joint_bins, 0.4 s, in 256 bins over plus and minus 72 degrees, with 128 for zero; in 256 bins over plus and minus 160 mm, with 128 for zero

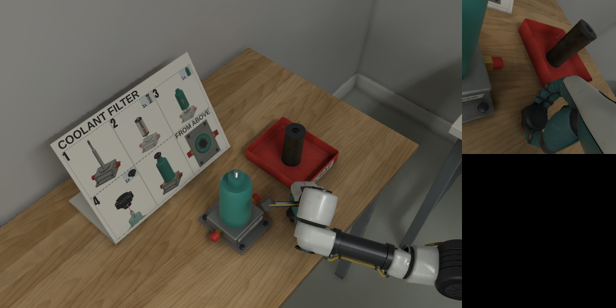R joints 23 0 74 -36 -86 74, 507 -328 875, 0 0 -100, 25 -97 0, 37, tips 15 22 124, 24 75 125, 6 73 125, -10 40 60, -21 40 54. Torso joints 434. Base. Camera 494 368 1945, 16 -61 -78, -96 -26 0

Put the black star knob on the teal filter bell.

129 127 132 128 124 125 59 128 124 131 128 130 129 129 130 130 128 128 127 128 128 127 128 128 128 128
